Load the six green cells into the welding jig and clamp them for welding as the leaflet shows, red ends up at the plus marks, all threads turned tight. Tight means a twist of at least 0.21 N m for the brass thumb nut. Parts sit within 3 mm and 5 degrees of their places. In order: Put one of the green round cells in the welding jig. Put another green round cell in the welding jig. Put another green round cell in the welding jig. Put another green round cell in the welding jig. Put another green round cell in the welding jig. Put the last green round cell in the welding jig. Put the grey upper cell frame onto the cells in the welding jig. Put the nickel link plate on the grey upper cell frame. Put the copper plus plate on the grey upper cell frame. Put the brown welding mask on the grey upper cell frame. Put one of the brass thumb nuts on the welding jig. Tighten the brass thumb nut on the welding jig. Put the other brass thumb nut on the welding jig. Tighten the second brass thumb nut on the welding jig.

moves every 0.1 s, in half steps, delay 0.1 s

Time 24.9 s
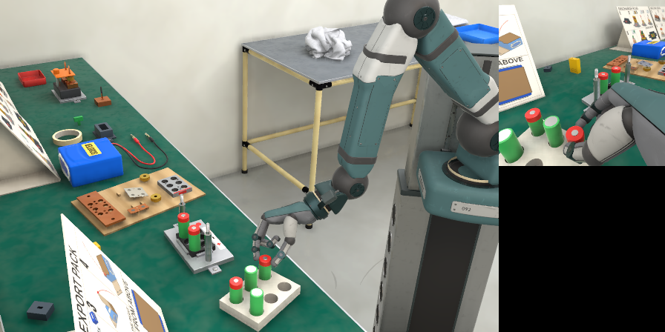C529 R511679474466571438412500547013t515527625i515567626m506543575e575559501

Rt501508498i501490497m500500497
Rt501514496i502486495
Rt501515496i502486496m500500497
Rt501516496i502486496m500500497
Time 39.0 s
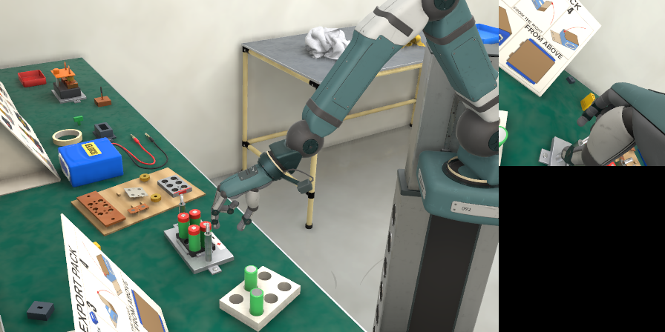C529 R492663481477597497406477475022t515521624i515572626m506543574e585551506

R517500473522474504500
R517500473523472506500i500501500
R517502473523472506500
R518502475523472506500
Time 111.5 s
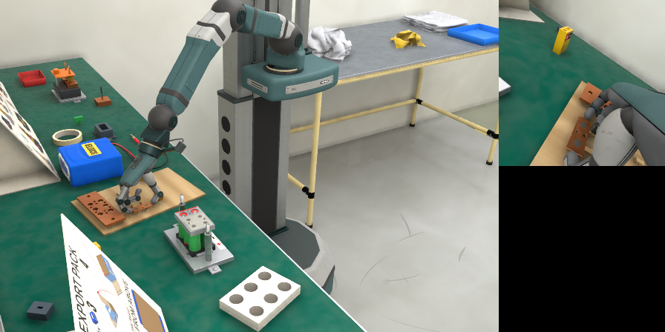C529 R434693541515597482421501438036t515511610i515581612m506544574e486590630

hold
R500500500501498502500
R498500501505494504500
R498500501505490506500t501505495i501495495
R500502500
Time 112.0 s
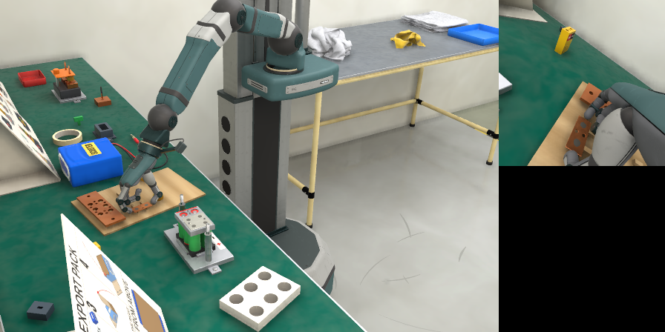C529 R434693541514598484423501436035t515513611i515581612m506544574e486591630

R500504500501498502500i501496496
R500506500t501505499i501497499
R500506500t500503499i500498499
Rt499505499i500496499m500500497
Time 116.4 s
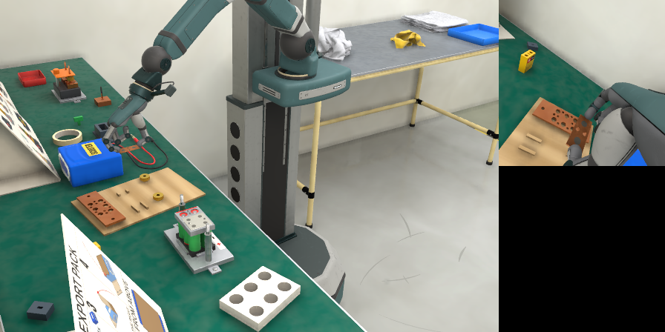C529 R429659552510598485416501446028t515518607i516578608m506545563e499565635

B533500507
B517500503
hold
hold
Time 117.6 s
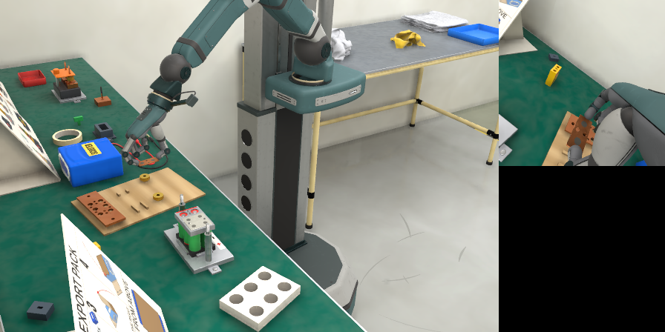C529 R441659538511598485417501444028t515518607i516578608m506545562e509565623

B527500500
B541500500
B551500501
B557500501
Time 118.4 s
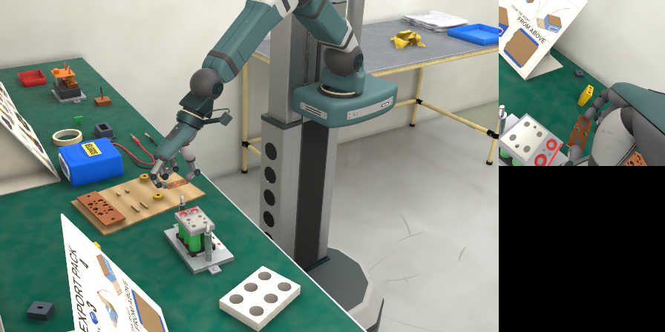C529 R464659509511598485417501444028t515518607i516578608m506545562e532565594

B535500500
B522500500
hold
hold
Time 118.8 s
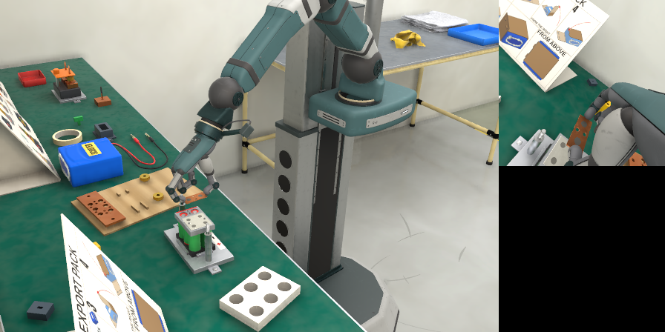C529 R474659497511598485417501444028t515518607i516578608m506545562e541565582

hold
hold
Rt502507498
hold
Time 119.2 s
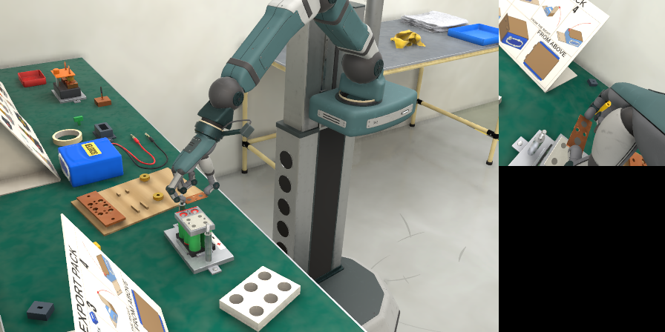C529 R474659497511598485417501444028t515518607i516578608m506545562e542565582

hold
hold
R494514514500502500500
R486532534500504500500
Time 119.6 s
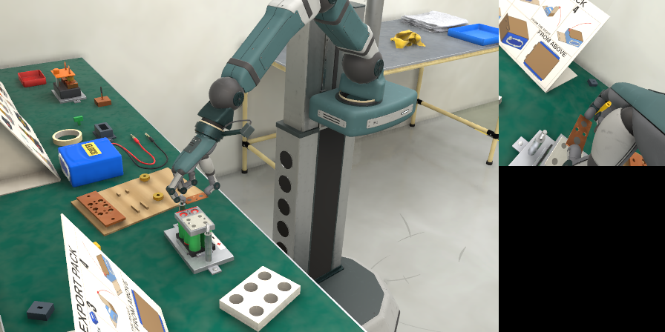C529 R473659497511598485417501444028t516518607i516578608m506545562e542565582

R479550551500508500500
R475560560500510500500
R481552546500508500500
R490538523
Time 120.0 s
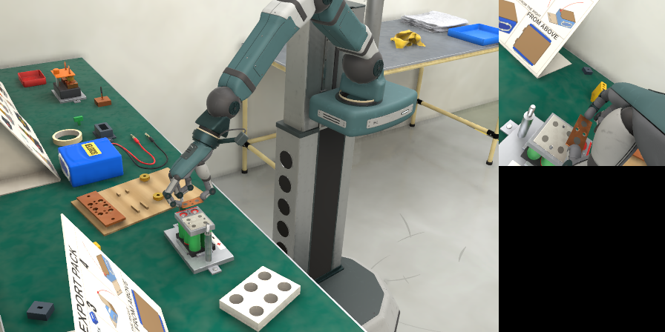C529 R469669507510598485414501449028t516518607i516578608m506545562e538566584

R496520509
R497506504
hold
hold
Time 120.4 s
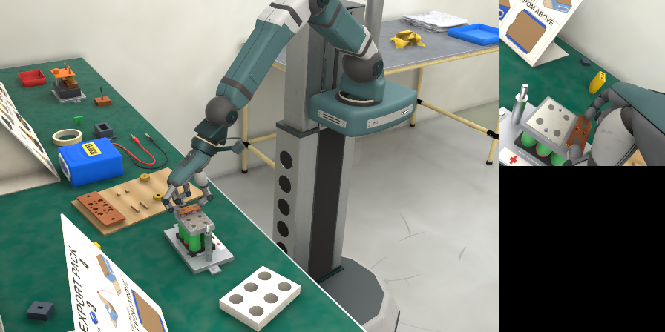C529 R468674510509598485413500450028t516518607i516578608m506545562e536568584

R500506500501498502500
R499512503
R499512503503498501500
R500510500
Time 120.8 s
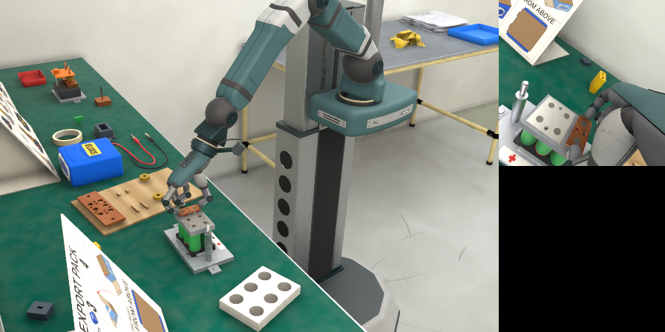C529 R468675510509598485414500449028t516518607i516578608m506545562e536569583

R502506499500500500500
Rt499507498
R500500500
hold
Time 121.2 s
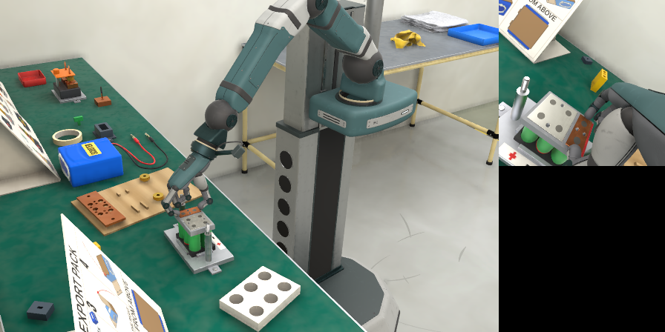C529 R468676510509599486414500449028t516518607i516578608m506545562e536569583

Rt500505499i501494499
R500498500t500502500i500498500
R498494501t500499500i500501500
R499492503t500497502i499504504
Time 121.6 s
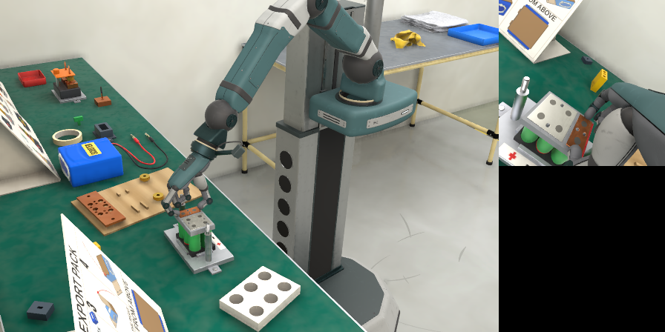C529 R468676510509599486414500449029t516518607i516578608m506545562e536569583

R499490503t500499500i500502501
R500490500t499495504i499505507m500499502
R500488500t500493508i500504507m500499507
R500476500i500504507m500499509
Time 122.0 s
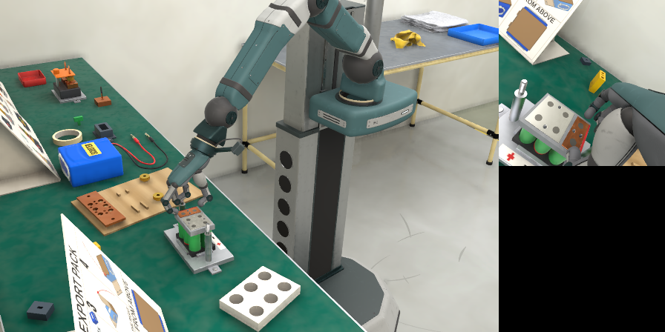C529 R468675511509599486414500449032t516516608i515581611m506545563e536568584

R493462504m500499507
R466460518505498504500t500499502m500500505
R437466531508496507500i500500499m500500503
R417480539512496510500
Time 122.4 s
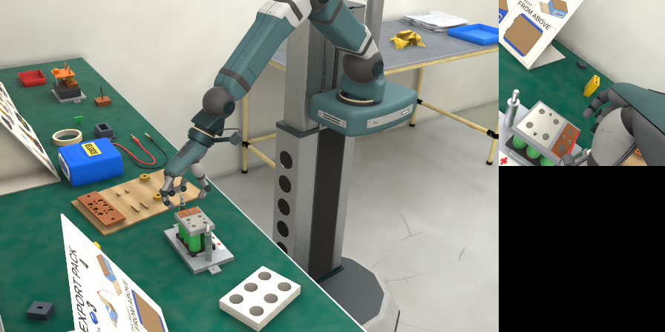C529 R465668512507599487414500448040t516509616i515585618m506543572e537566586

R407492542512494510500t500500499i500500499
R404500545513494511500m500500501
R401500547513494511500t500501500i500499500
R401500547513492511500t500500499
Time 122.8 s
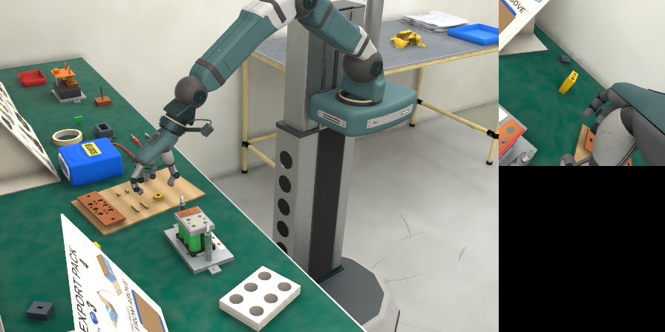C529 R445665521501600496417499445040t516509616i515585617m506543574e529571588

R402500546513492511500t500501500
R402500546514492510500t500500499i500500499
R405506547514492509500
R414524543512492510500
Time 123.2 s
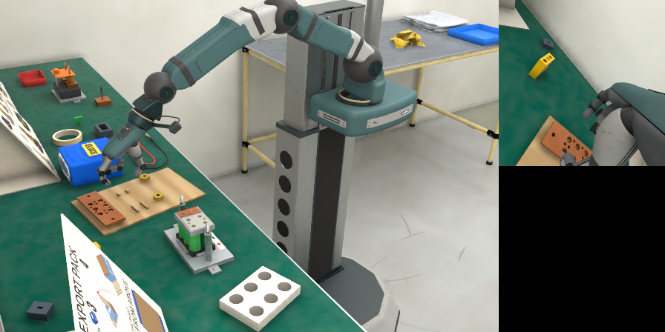C529 R424665531494600506420499440039t516510616i515584617m506543574e519582590

R428546535511492508500i500499500
R455568521
R479580511502498504500
R494568505
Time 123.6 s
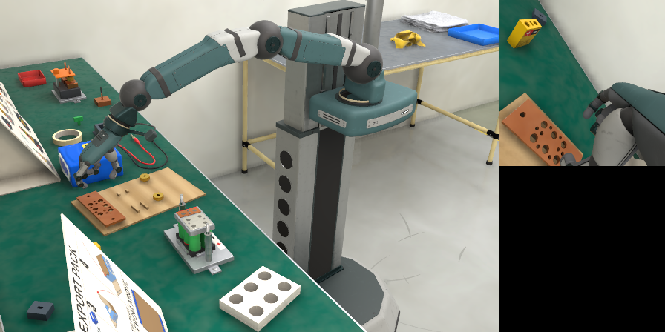C529 R408674539489598514423500436039t516510615i516584616m506543574e510599591

R499548503
R500526500
hold
hold
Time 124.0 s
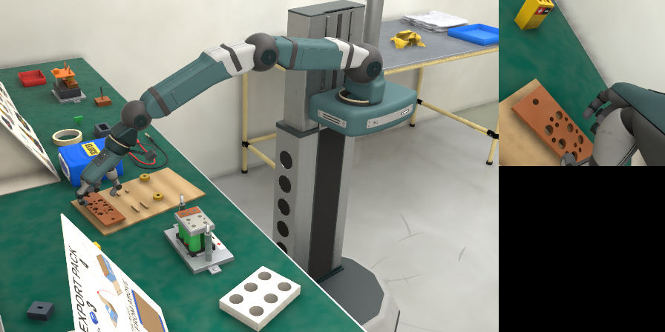C529 R407686539488598514424499436038t516510615i516583616m506543574e509605591

hold
R502516499
R502530499
R502530499
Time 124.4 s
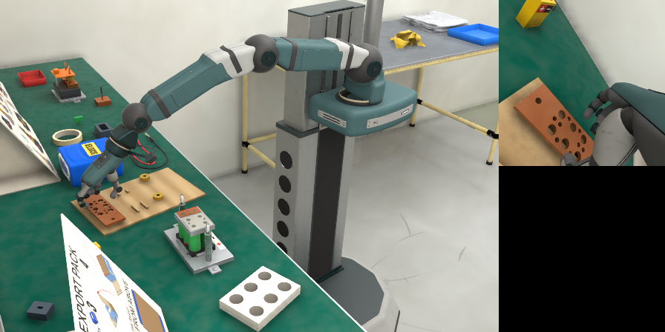C529 R408688539488598514424499436038t516510615i516583616m506543574e509606591

R500518500t500503496i500496493
R500512500t500505493
R498508501t500505493i500496493
R498508501t501504495i501496497
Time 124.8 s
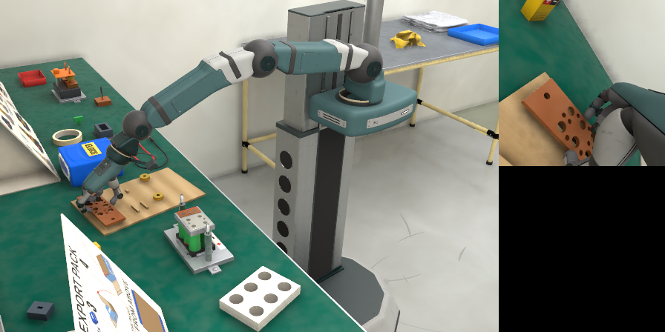C529 R408692539488598514424499436033t516514610i516579610m506543574e508609591

R500506500i501496498
R500504500t500502500i500499500
Rt500503500i500497500m500500498
Rm500500497
R501506502m500500497
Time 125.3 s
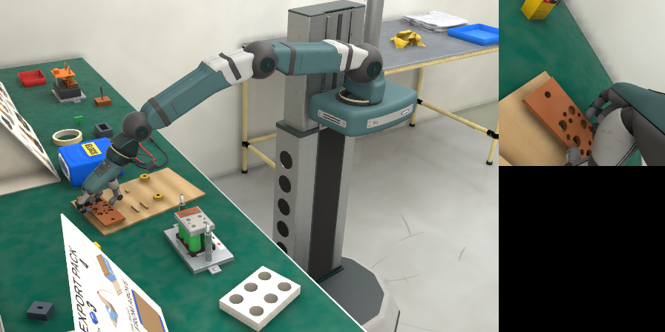C529 R407693539487598514424499436030t516515608i516578608m506543573e508610591

Rm500500497
hold
R500504500
R500498500
R501490502
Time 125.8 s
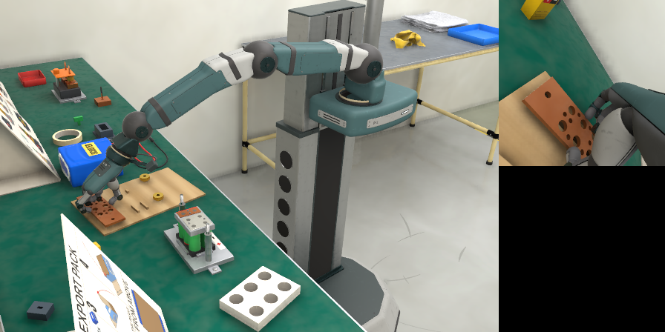C529 R407692539487598514424499436030t516516608i516578608m506543570e508610591

R501480502
R500470500t500504500i501496499m500500499
R500468500t500506498i501494498m500500498
R500470500t500506498i501494498m500500498
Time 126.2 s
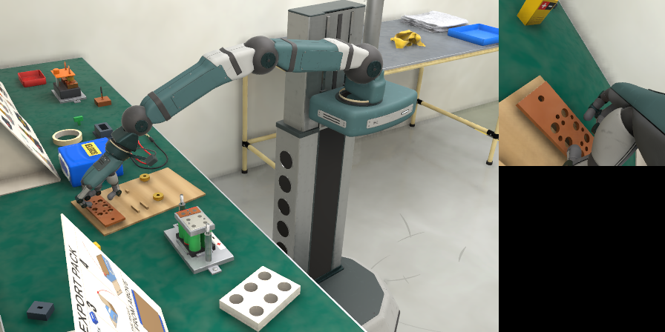C529 R408688539488598514424499436025t516519607i516575608m506543569e508607591

R500480500t501503499i501495500m500500505
Ri500496501
Rt501500500i500496501
Rt500503500i500496500
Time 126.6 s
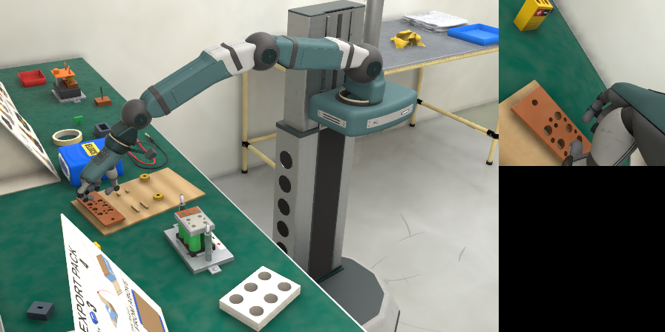C529 R408685539488598514424499436018t517523606i517568607m506543573e509605591

Rt500504500i500495500
Rt500504500i500495500
Rt500504500i500495500
Ri501495500
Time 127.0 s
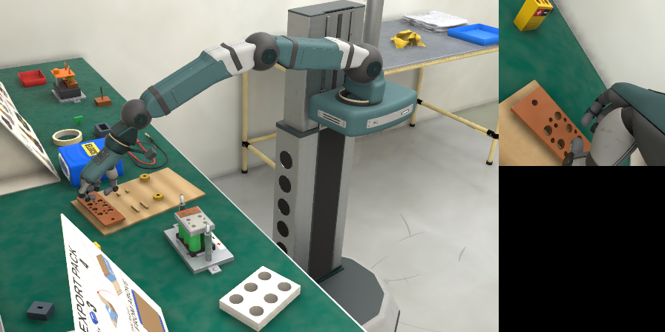C529 R408685539488598514424499436011t517527606i518563608m506543574e509605591

Rt501503500i501495500
Rt501503500i501495500
Rt500504500i500495500
Rt500504500i500495500
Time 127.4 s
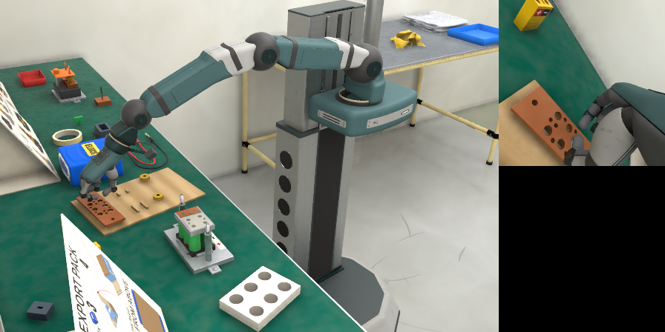C529 R408685539488598514424499436004t518531606i519557608m506543574e509605591

Rt500504500i500495500
Rt500504500
Rt500504500
Rt500495500i499512500
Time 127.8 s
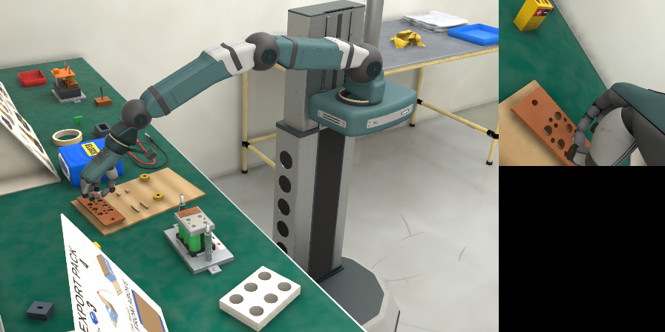C529 R408685539488598514424499436000t518535606i519552608m507543574e509605591

Rt499483501i498521500
Rt497478506i497529507
Rt497483507i497522507
Rt497488506
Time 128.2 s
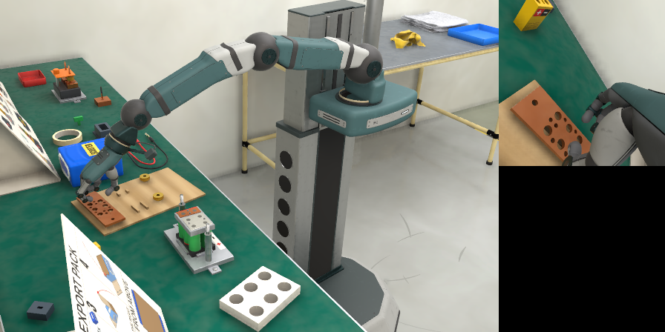C529 R408685539488598514424499436026t516519610i516576612m506543574e509605591

hold
Ri500501501
hold
Rt501499500
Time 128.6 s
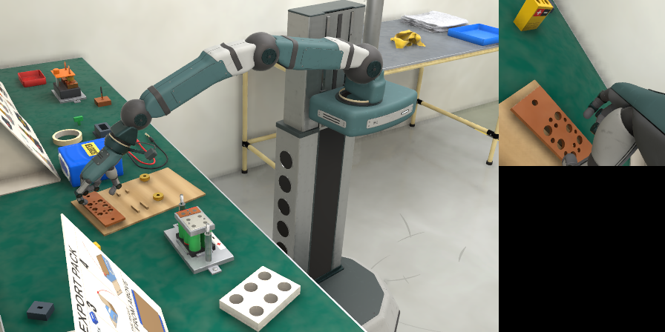C529 R408685539488598514424499436038t514510614i515584616m506543574e509605591

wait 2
R500508500
R500520500
R497528499
R497532499
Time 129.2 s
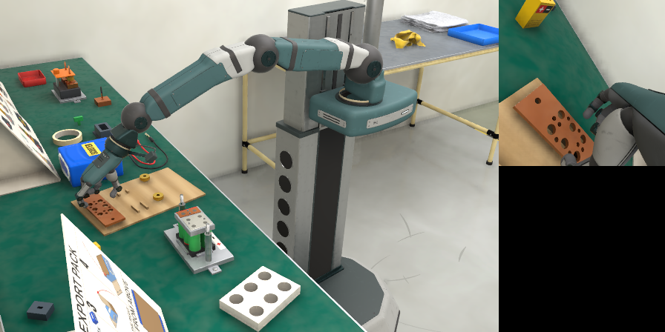C529 R407687539488598514424499436039t515510614i515584616m506543574e509606591

R500528500
R500522500
R500512500
hold
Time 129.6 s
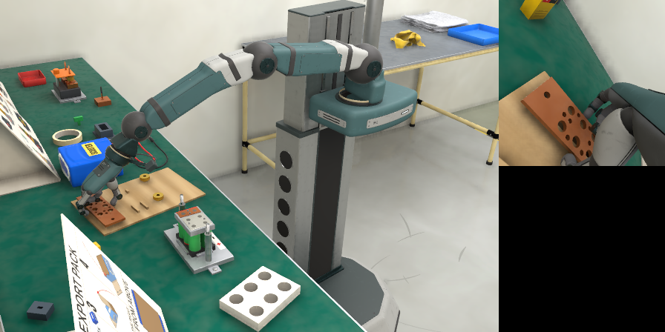C529 R407693539488598514424499436039t515510614i515584616m506543574e508611591

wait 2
Rt501506493i500495493
hold
R500502500t501505494i501496493
Rt499500502i500499501
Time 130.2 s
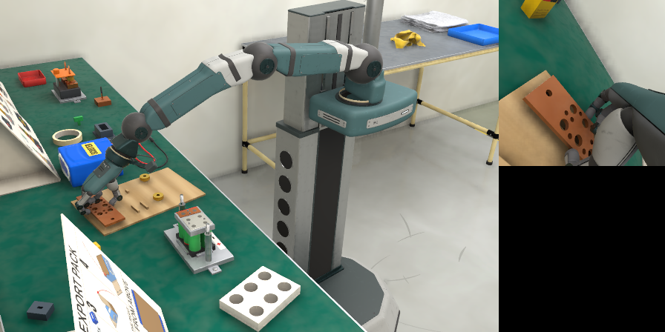C529 R407693539488598514424499436033t516514609i515580610m506543574e508611590

Rt499503503i500495502m500500498
Rt500507502i501491501m500500497
Rt501510500i501490499m500500497
Rt501510498i501491498m500500497
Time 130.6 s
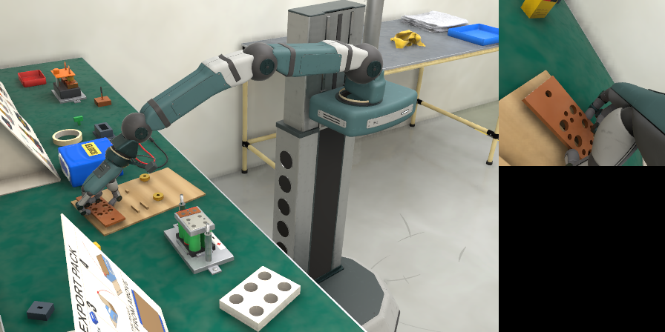C529 R407693539488598514424499436032t515514611i515579611m506544572e508611590

Rm500500497
Rm500500497
Rm500500497
hold
Rm500500497
R501494502
R501488502
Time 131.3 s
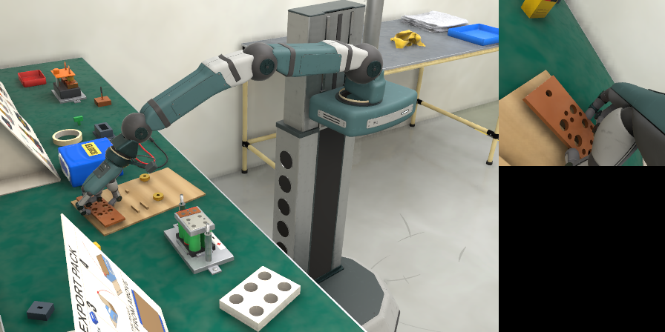C529 R407693539488598514424499436031t515515611i515579611m507544566e508611590

R500480500m500501498
R500476500
R500470500
R500466500
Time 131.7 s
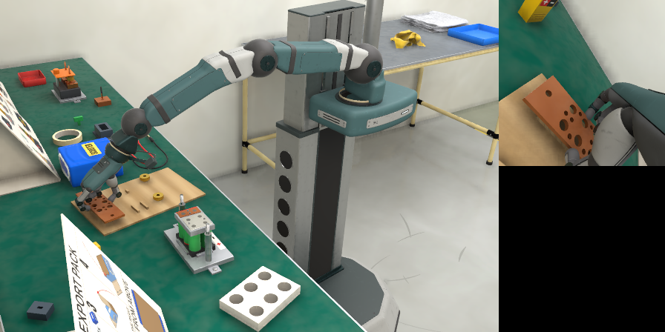C529 R407690539488598514424499436031t515515611i515579611m507544564e508608591

R500472500
hold
hold
hold
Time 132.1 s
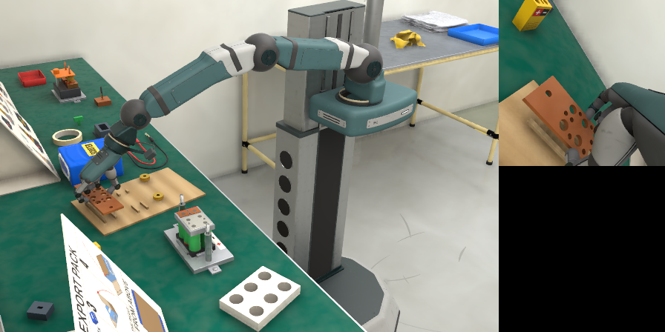C529 R407684539487598514424499436032t515515611i515579611m507545563e509605591

hold
R501480502
R505458504
R519438524500502500500
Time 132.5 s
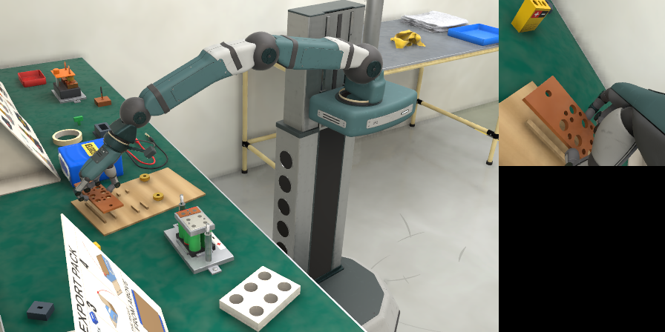C529 R407682539488598514424499436032t515515611i515579611m507545563e509604591

R534426543500504500500
R545420556499506498500
R547424556501506497500
R540440547501504497500
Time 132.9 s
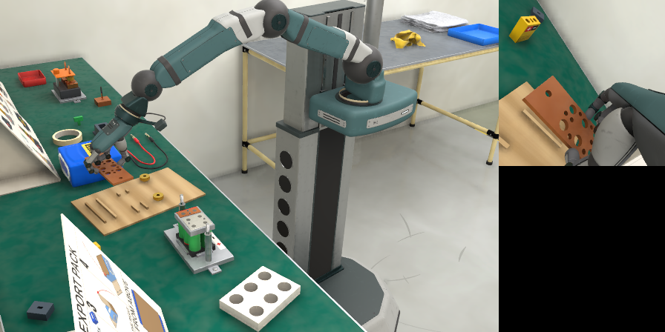C529 R415666549488598513421499438032t515515611i515579611m507545563e515584596

R527458535
R513476520500502500500
hold
hold
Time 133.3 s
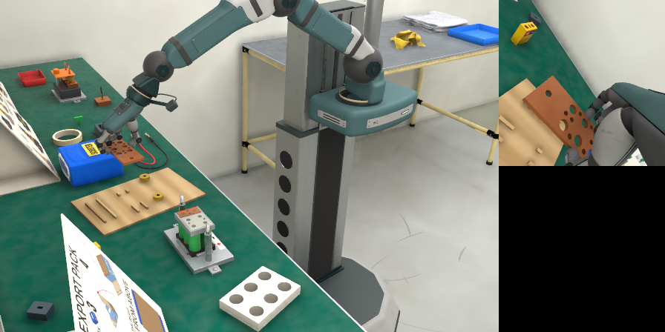C529 R420659555488598514420499440032t515515611i515579611m507545563e521572601

R500500500501500497500
hold
hold
hold
B505500499
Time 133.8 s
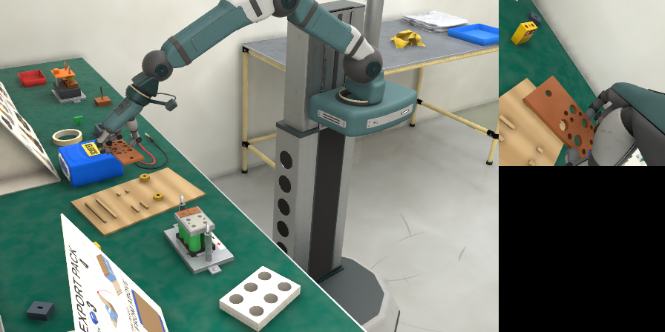C529 R420659555489598514420500440032t515515611i515579611m507545563e521572601

B515500498
R503500496 B526500497
B536500495
B545500494
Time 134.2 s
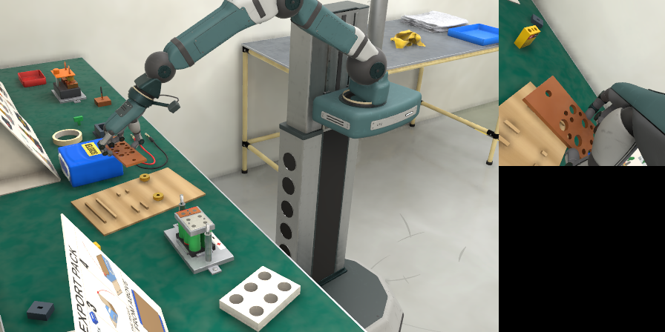C529 R423659551489598514420500440032t515515611i515579611m507545563e524572596

B553500493
B559500492
B563499490
B566499490
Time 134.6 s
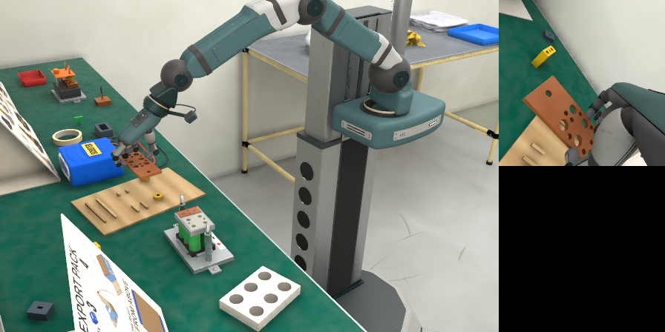C529 R435659536489598514419500442032t515515611i515579611m507545563e537572580

B567499492
B566500493
B563500492
B558499492
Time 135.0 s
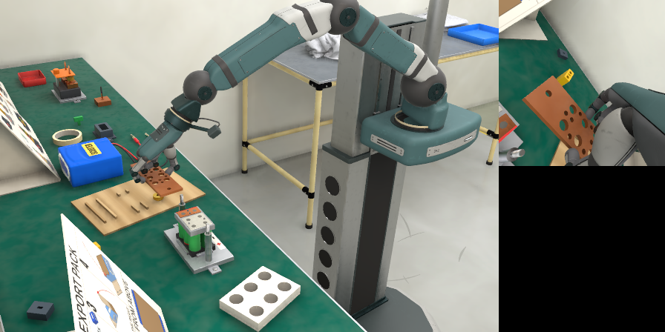C529 R450659517490598515417500444032t515515611i515579611m507545563e553572558

B552499492
B545500495
B536500497
B526500496
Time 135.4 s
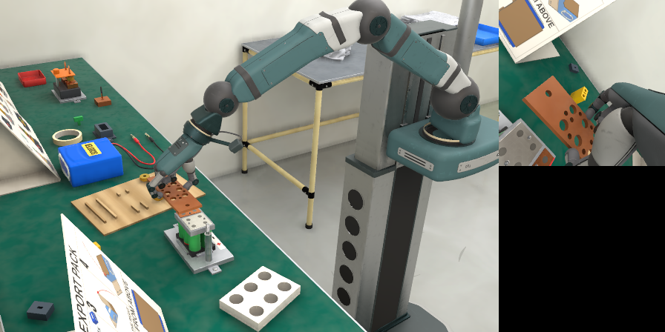C529 R462659501490598515416500446032t515515611i515579611m507545563e566572540

B516500497
hold
hold
hold
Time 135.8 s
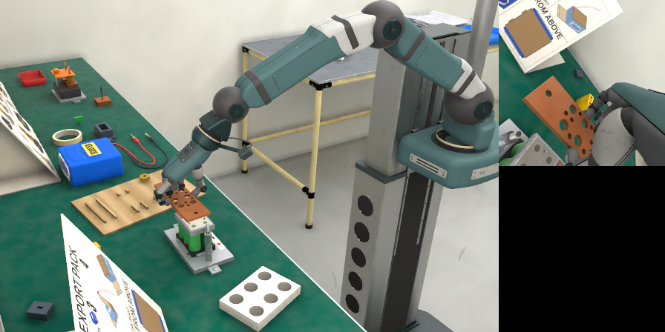C529 R465659496490598515416500446032t515515611i515579611m507545563e570572534

hold
hold
hold
R508506511
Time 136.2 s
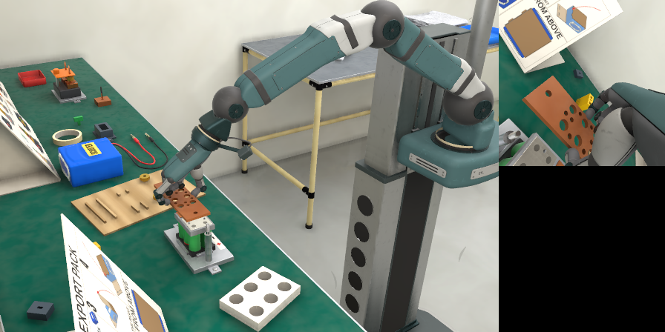C529 R465659496490598515416500446032t515515611i515579611m507545563e570572534

R516516523500502500500
R525526534500504500500
R528532540500504500500
R518530531501504502500
